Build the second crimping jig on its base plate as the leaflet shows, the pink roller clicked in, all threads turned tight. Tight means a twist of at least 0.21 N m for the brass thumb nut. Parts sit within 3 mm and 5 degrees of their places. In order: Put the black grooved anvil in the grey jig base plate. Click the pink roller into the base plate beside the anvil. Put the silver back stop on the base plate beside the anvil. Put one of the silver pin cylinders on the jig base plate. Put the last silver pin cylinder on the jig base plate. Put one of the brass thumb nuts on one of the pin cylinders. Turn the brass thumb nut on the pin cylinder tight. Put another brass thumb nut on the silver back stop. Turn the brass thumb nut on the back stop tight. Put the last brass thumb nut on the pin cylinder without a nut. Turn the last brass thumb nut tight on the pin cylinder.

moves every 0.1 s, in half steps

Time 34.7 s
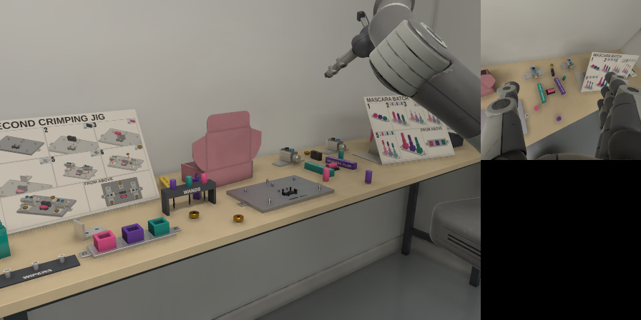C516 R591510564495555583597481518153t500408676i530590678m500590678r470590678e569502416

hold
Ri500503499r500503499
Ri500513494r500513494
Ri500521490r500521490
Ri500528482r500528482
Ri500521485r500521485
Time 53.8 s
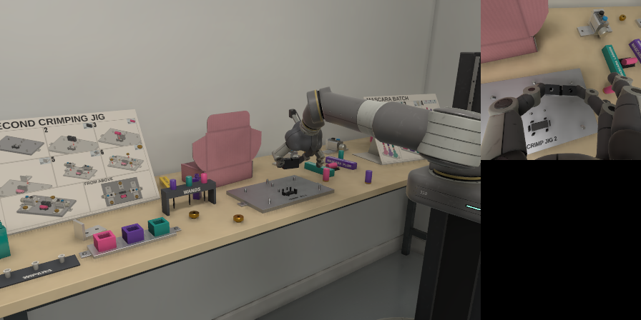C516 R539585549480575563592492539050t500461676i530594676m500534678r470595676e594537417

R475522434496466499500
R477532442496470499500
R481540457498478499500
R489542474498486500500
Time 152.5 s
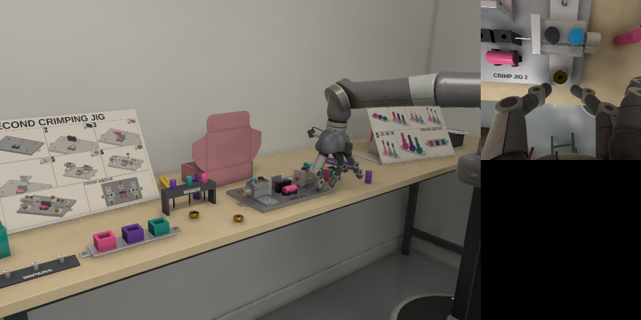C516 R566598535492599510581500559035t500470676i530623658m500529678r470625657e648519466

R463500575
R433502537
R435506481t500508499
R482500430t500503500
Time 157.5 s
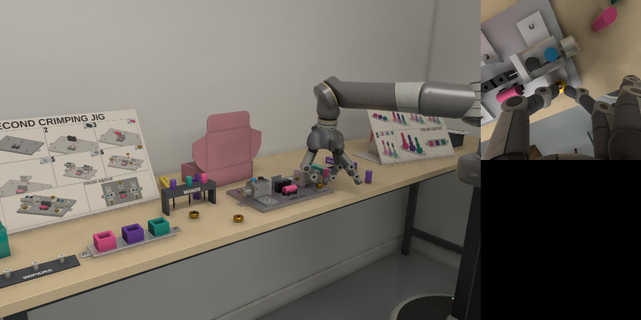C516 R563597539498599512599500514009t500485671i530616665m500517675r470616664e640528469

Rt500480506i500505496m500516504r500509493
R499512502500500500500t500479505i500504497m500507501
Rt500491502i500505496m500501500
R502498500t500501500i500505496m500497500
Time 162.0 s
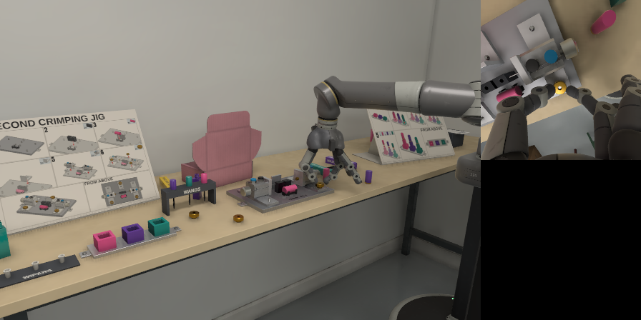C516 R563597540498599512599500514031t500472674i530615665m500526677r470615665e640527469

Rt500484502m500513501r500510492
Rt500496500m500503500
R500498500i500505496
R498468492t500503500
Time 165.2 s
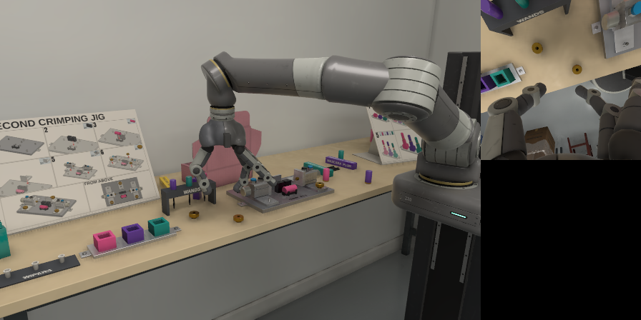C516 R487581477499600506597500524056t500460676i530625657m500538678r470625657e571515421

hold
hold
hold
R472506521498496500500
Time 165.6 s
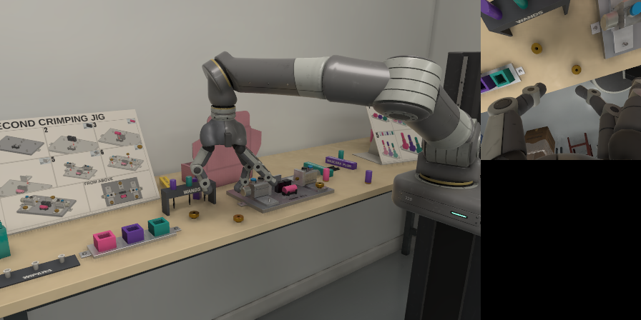C516 R487581477499600506597500524056t500460676i530625657m500538678r470625657e572515421

R442512541498492499500
R431524544495492497500
R435530537491490498500
R448530530494492500500
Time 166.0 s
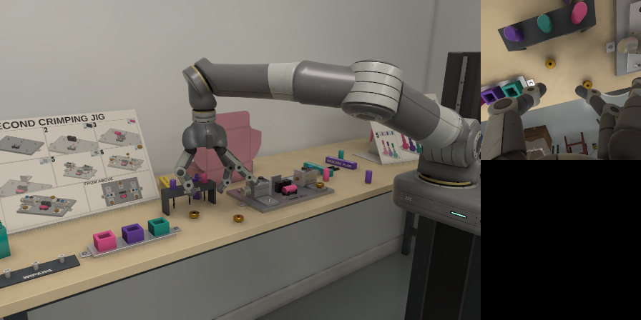C516 R475585485500600503596499529056t500460676i530625657m500538678r470625657e559518435

R457532527496494501500
R469534518
R481534513499498502500
R491522506
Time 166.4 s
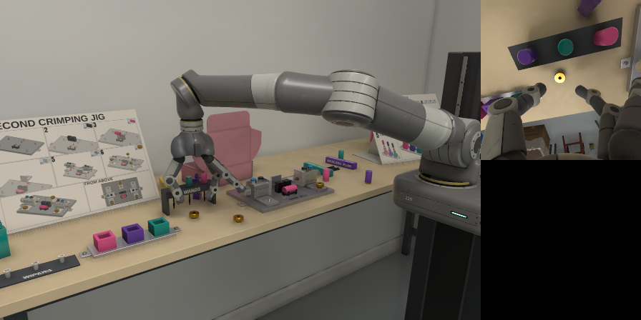C516 R467593490501600500594499534055t500460676i530625657m500538678r470625657e552523442

hold
hold
R500500500
hold
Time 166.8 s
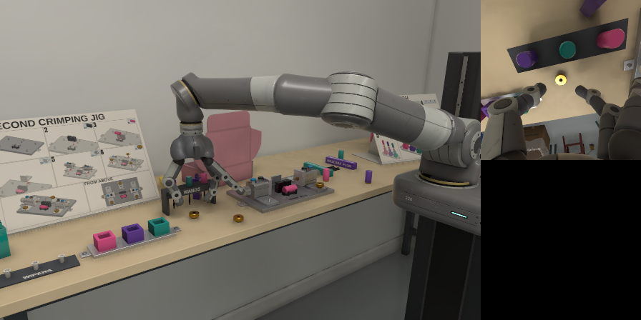C516 R466594490500600500594500534055t500460676i530625657m500538678r470625657e552523442

hold
hold
R500514502t500505500m500495500
R499530504500498500500
R499538504e495524495
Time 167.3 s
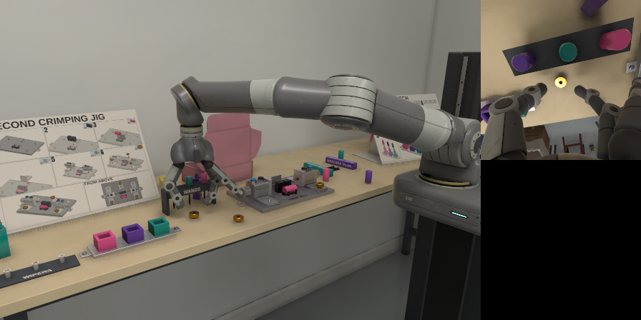C516 R466596491500600500594500534052t500461676i530625657m500537678r470625657e551525442

R500534502t500505500m500496500e495522495
R500526500t500505500m500496500e497516497
R500516500t500505500m500496500
R500508500t500505500m500496500
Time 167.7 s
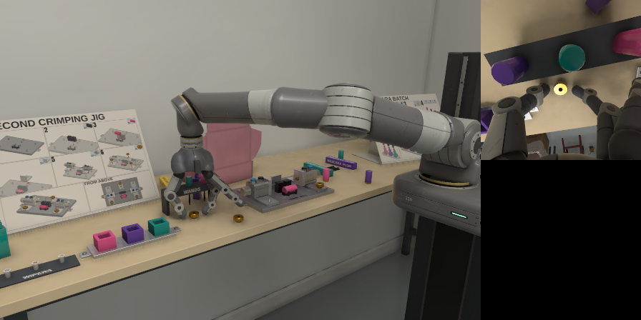C516 R466603491500600500594500535042t500467676i530625657m500532678r470625657e551528441

Rt500505500m500496500
R500502500t500505500m500496500
R500502500t500505500m500496500
Rt500505500m500496500
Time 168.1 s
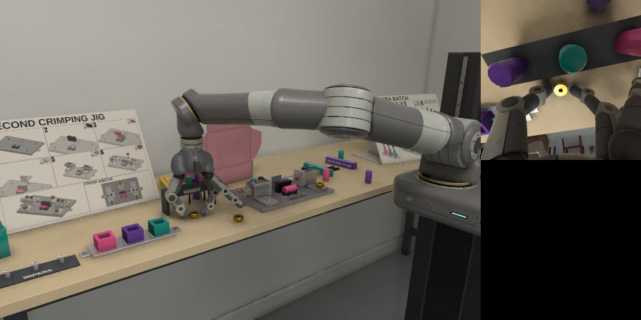C516 R466604491500600500594500535032t500472676i530625657m500527678r470625657e551529441

Rt500505500m500496500
Rt500505500m500496500
Rt500500501m500496500
R502498501t500502499i500499501m500496499r500499500
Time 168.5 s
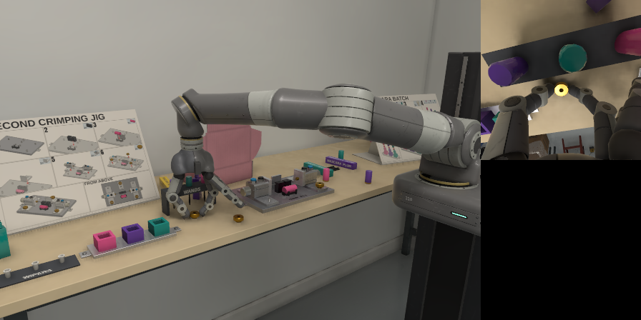C516 R466603491500600500594500535025t500476676i530625657m500524678r470625657e551529441

R505478503t500505498i500495504m500491497r500496503
R510454508504498501500t500509496i500493506m500488495r500492507
R525438516509494504500i500493506r500492506
R541434525514490505500t500509497i500492506m500488496r500494505
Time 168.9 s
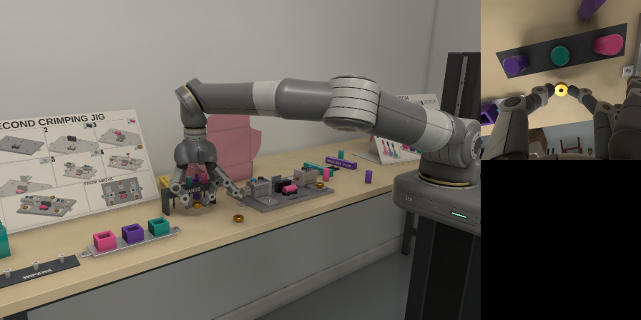C516 R469595493498600503593500537023t500477675i530619662m500522677r470616665e554523439

R557434537516486506500i500492506r500494504e545460458
R567438545518482508500i500492506r500493505
R577448551518482508500i500492505
R582458556514480507500i500492505r500495503
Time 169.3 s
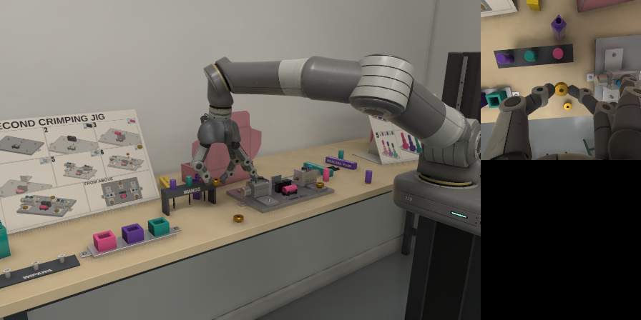C516 R483582503491598515588501548022t500477675i530610669m500523677r470608670e565513429

R583472560509478504500i500493504m500487496r500498501
R583484566504476499500i500493504
R580496573499474496500i500494503r500498501
R571506579497472495500e504444549
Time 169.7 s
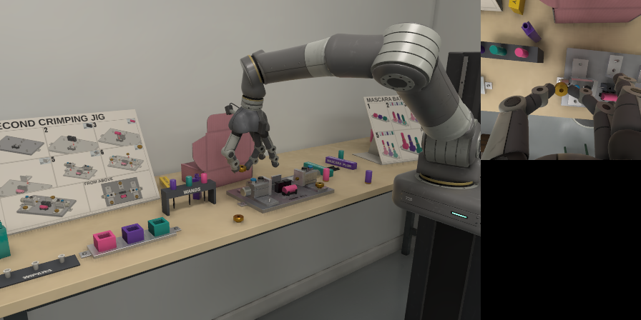C516 R501578517486598516577501564022t500477675i530601673m500523677r470606671e574500431

R559512588494470491500i500496502r500496502e487448571
R548518593493468489500i500496502e473454591
R541524597491472488500i500496502r500497502
R538528594490476486500r500497502
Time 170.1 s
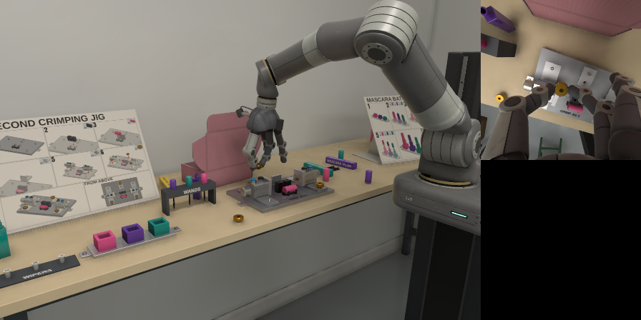C516 R512581535489599508562500579022t500477675i530597675m500523677r470602673e569490450

R535532582490482486500
R531538566493486487500i500498500r500499500
R522544546496492491500
R513546528499496494500
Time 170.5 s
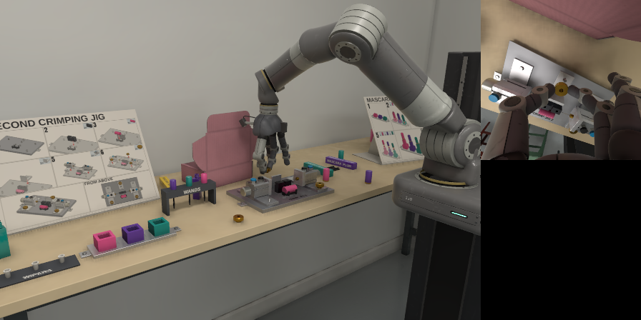C516 R519589551498600500551501586022t500477675i530594676m500523677r470599675e561491467

R507528511r500498500
R502508501
Rr500496502
hold
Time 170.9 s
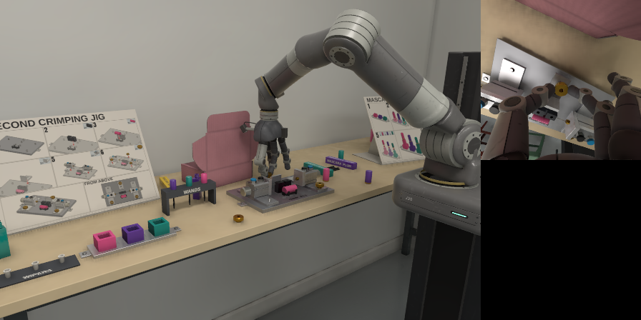C516 R521594554500600500550500587022t500477675i530594676m500523677r470597675e559493469

hold
R500502500
R498504499
R495506497
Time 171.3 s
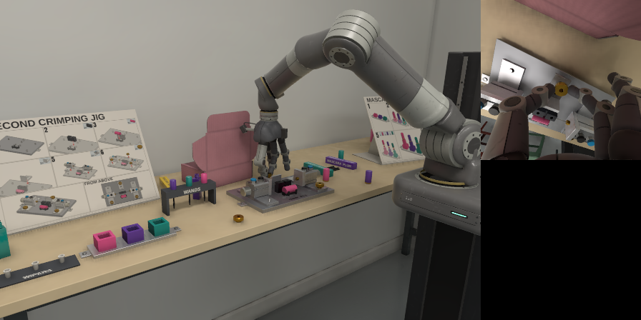C516 R520595554500600500550500587022t500477675i530594676m500523677r470596676e559493469

R498506499
R500506500
R500508500
R500508500
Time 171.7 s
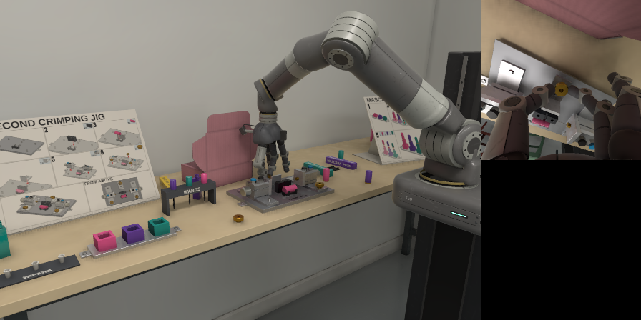C516 R520596553500600500550500587022t500477675i530594676m500523677r470596676e558494469

R500508500
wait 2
Rt500506499m500490497r500499500
Rt500502499m500497499
Rt500499500m500501500r500501500
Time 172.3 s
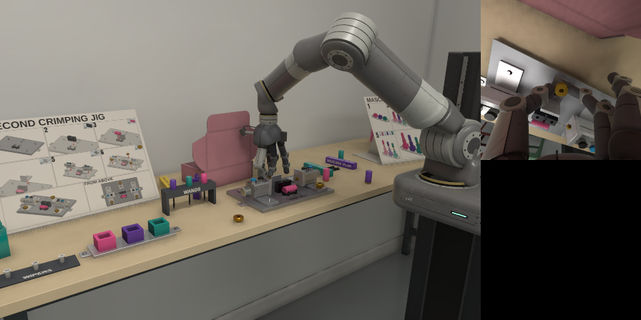C516 R520598553500600500550500587024t500477675i530594676m500523678r470594676e558494469

R500502500500500502500t500498500m500502500r500501500
R502504500506510507500t500497500m500503500
R503502497510520514500t500497500e507504461
R503500497513524517500t500497500i500502499r500501499
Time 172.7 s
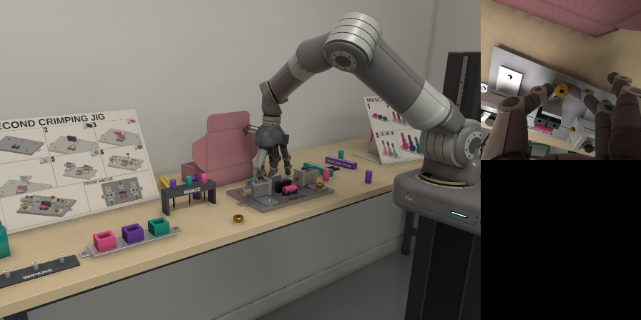C516 R520598553495600504556500583029t500474676i530594676m500526678r470596676e558494465

R505502497515524517500t500497500i500509496r500508496
R513502486515524517500i500517491r500515491
R521500476512522516500t500498500i500520489r500517490
R535500493506514509500i500519488r500516489
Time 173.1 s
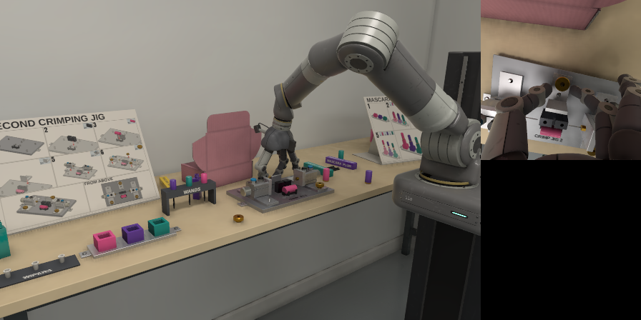C516 R524598550483597517571500570032t500471676i530612667m500527678r470610668e563495452

R540502519i500513491m500501500r500514490
R498500550500500500500i500509493r500511492
R451500558
R428500526
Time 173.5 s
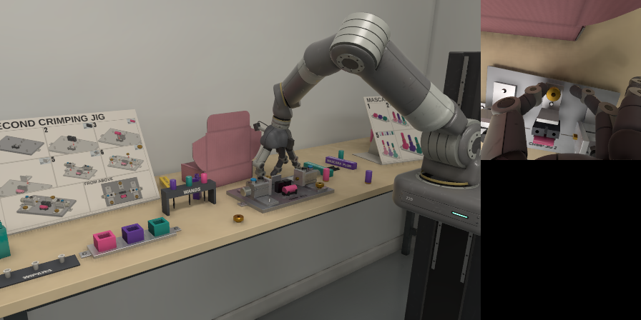C516 R520598559483597517572500570039t500466676i530623659m500528678r470622659e560495458

R440502468t500509498r500501499
R491498424t500504499i500501499r500503497
R545500431t500501500e542486438
R571502480i500501499m500489498e530476480
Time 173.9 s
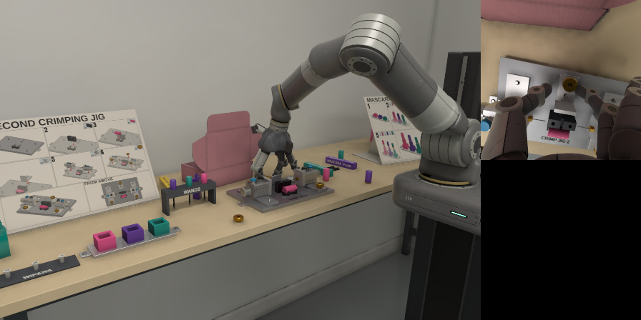C516 R522598547483597517572500570039t500471675i530623659m500533679r470622660e563496449

R561500536i500502498m500487498
R507502570m500496499r500504496
R453502568m500499500
R431500528i500503497m500501500
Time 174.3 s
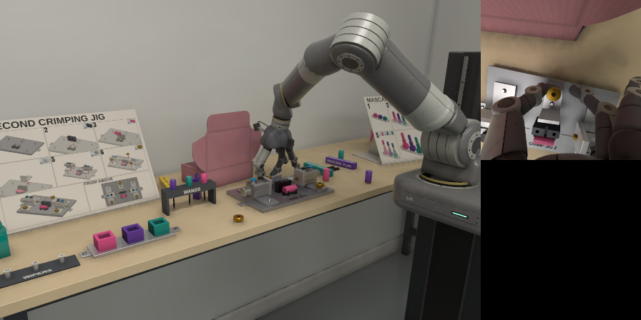C516 R520598559483597517571500570037t500466677i530622659m500526678r470622660e560495458

R441502470t500509499r500503497
R492498426t500503499
R544498429t500501500
R571502478e531476478
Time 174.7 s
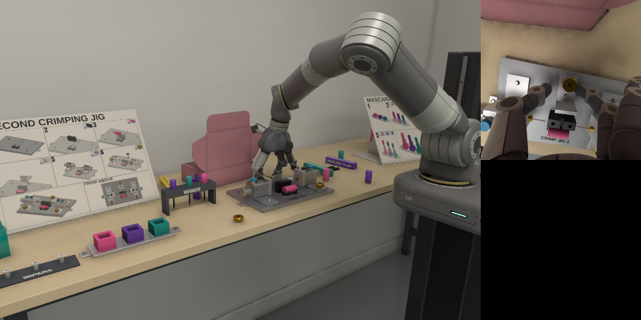C516 R522598547483597517572500570039t500471676i530622659m500532679r470621660e564496450

R560500534m500488498r500503497
R508502572m500497500
R454502569
R430500526t500506499m500501500r500503497
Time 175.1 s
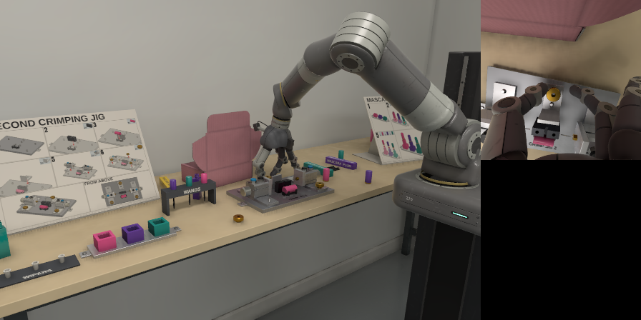C516 R520598559483597517571500570038t500466677i530622659m500527678r470620661e560495458

R442502467t500509498
R494498425t500503499
R546498431r500503497
R571502478m500490498e531476478
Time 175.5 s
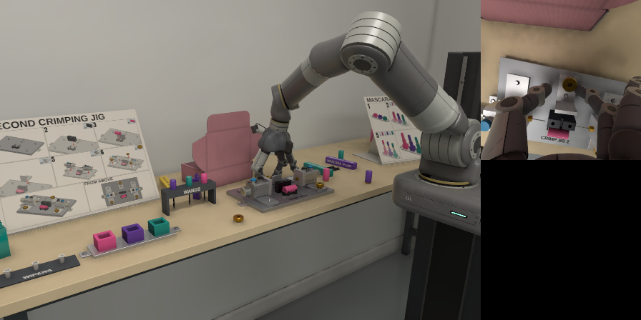C516 R522598547483597517572500570039t500471676i530622659m500533679r470619662e564495450

R560500534m500488498r500503497
R508502572m500497499r500503497
R454502569m500499500r500505496
R431500528m500501500
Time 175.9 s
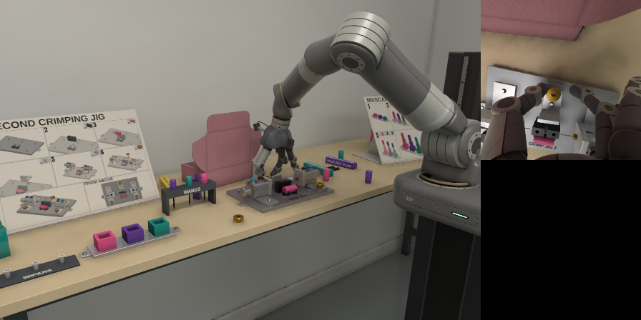C516 R520598559483597517571500570038t500466676i530622659m500527678r470618663e560495458

R440502468t500509499
R492498426t500503499r500505496
R546498431t500501500r500503497
R571502478m500490498e531474478
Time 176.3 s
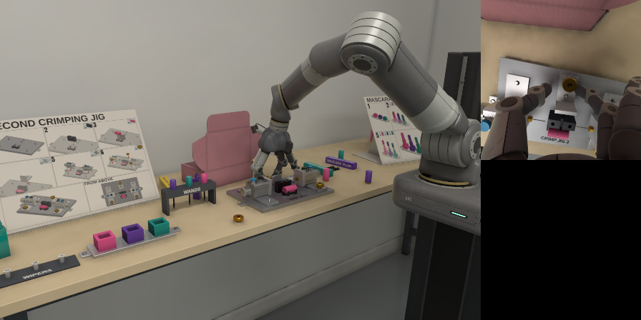C516 R522598547483597517572500570039t500471676i530622659m500533679r470622659e564495450

R560500534m500488498r500503497e502480526
R508502572m500496499r500504496e471500559
R455502569m500499500
R430500526t500506499m500501500
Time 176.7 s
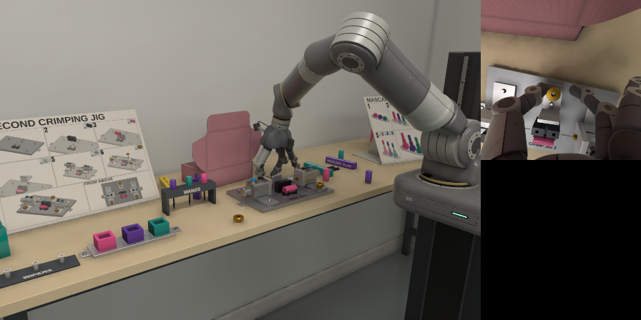C516 R520598559483597517571500570038t500465677i530622659m500526678r470622660e560495458

R440502468t500509498
R492498426t500504499r500503497
R546498431t500501500
R571502478m500490498
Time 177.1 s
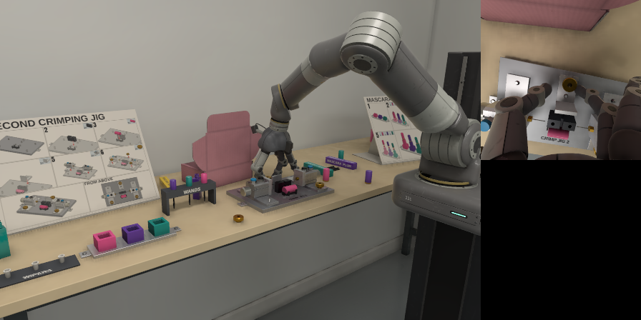C516 R522598547483597517572500570039t500471676i530622659m500533679r470621660e564495450

R560500534m500488498
R508502572m500496499r500503497e471502557
R455502567m500499500e455526557
R430500526t500506499m500501500e465536517
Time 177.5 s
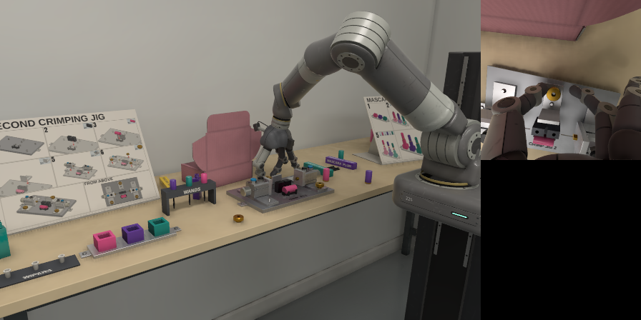C516 R520598559483597517571500570038t500466677i530622659m500526678r470620661e560495459

R440502468t500509498r500503497
R492498426t500504499
R546498431t500501500
R571502478m500490498r500503497
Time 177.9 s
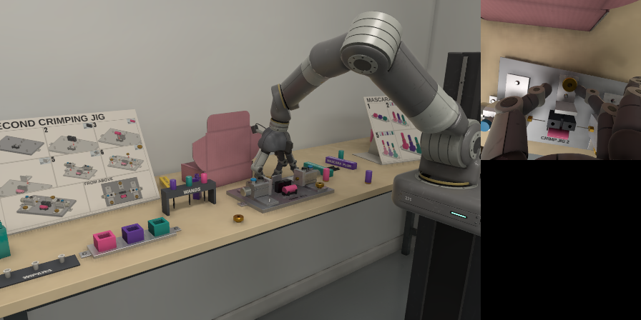C516 R520598548483597518572500570043t500471676i530622659m500537680r470619662e564496450

R560500534m500488498
R508502572m500496500r500506494
R455502567m500499500
R430500526t500506499m500501500r500507494
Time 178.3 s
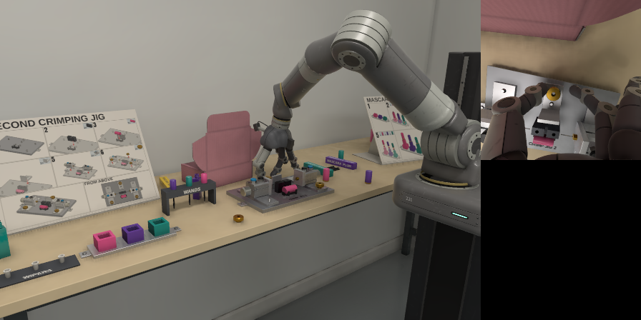C516 R522598557483597517571501570040t500463677i530622659m500526678r470618662e561494459

R440502468t500509498e487532466
R492498428t500504499r500503497
R545498431t500501500r500503497
R571502478m500490498
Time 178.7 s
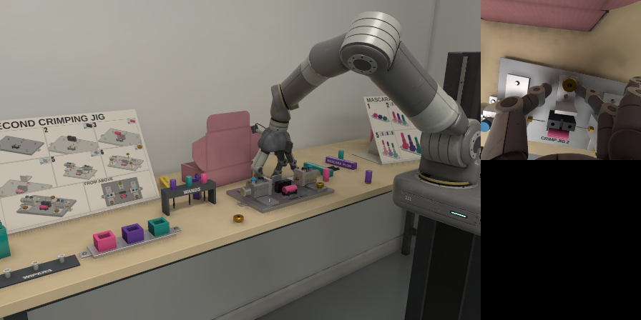C516 R522598547483597517572500570039t500471676i530622659m500533679r470620661e564495450

R560500534m500488497r500503497
R508502572m500496499r500505496
R455502567m500499500
R430500526m500501501
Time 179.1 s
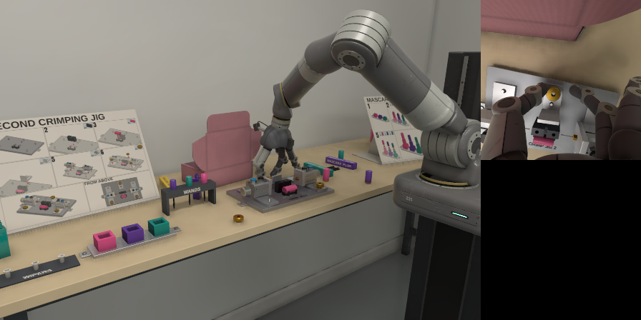C516 R520598559483597517571500570038t500466677i530622659m500527678r470622659e561494459

R440502468t500509498
R492498426t500504499e523508434
R544498427t500501500e543488433
R555502472m500490498
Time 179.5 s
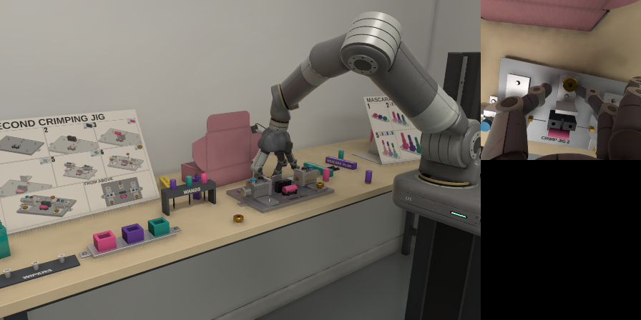C516 R521598547483597517572500570040t500471676i530622659m500534679r470623659e564496450

R534500518m500487497
R503502538m500495499
R482502527m500499500
R484500510m500501500
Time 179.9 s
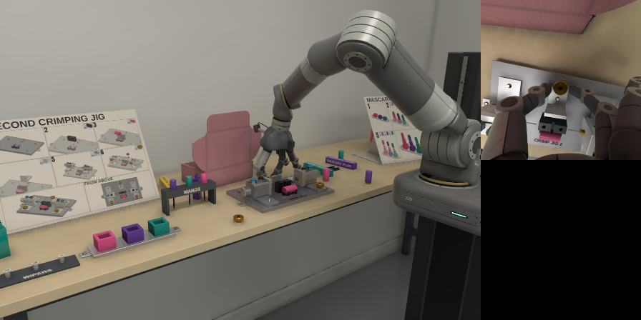C516 R521598553483597517572500570033t500470676i530622659m500526678r470623658e563494454

hold
Rm500501500
hold
hold
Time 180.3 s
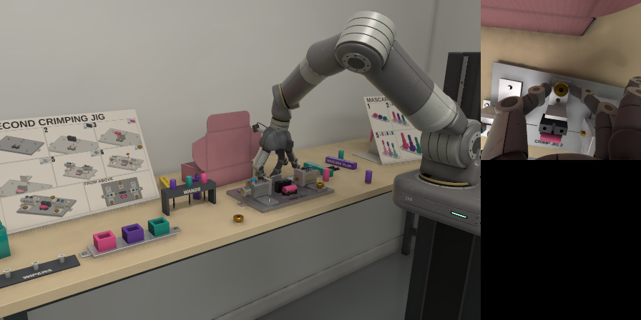C516 R521598553483597517572500570034t500470676i530622659m500527678r470623658e562495454

hold
R509500487
R519498479
R533498494
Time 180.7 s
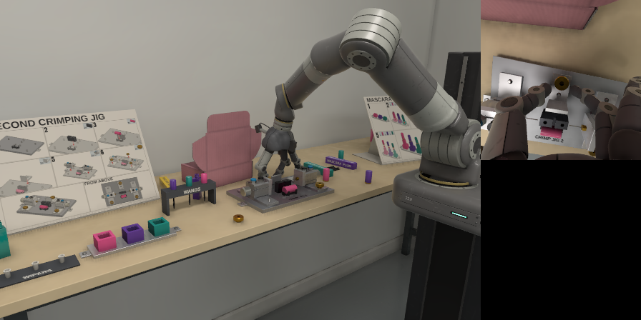C516 R524598550483597517572500570034t500470676i530622659m500527678r470623658e564494452

R538500519
R498500550
R451500558
R428500526t500507498
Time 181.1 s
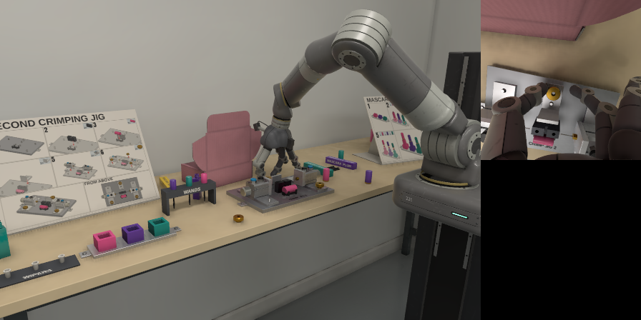C516 R520598559483597517571500570039t500465677i530622659m500527678r470623658e561494459

R440502468t500510498
R492498426t500504499e521508437
R545498433t500501500
R571504480m500490498
